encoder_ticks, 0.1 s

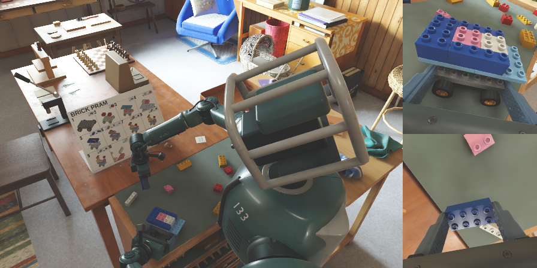R joints 60 58 -82 75 -101 68 -6, 480 -412 74, 1 0 -100, -41 91 0, 63. L joints 43 -3 -81 45 122 -51 80, 369 -192 39, -31 -85 -44, -94 34 1, 95. Torso joints 461. Base. Camera 169 450 1055, 6 -77 -64, -100 -7 -1
2727,2705,1110,2901,895,2821,1984,63,2540,2012,1129,2565,3441,1473,2959,95,461,0,0,2048

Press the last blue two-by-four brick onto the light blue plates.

2748,2749,1105,3028,882,2855,1870,54,2539,2010,1127,2559,3438,1475,2959,83,460,0,0,2048
